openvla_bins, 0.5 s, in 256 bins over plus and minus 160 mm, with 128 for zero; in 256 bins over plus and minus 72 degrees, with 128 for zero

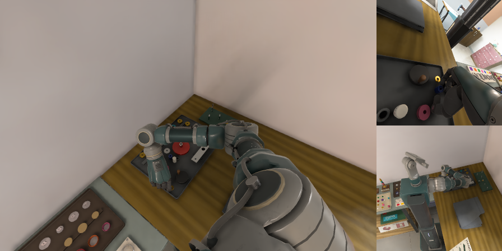R -93 232 698, 0 66 75, 36 70 -62, 16, tips 17 25 106, 17 69 108, 6 43 75, -10 40 66, -21 39 59. Base. Head -46 48. Camera 684, 0 -67 -75

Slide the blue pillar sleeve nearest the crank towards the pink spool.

128 129 128 128 128 128 24 128 132 128 129 125 128 128 128 128 128 128 128 128 128 128 128 128 128 128 128
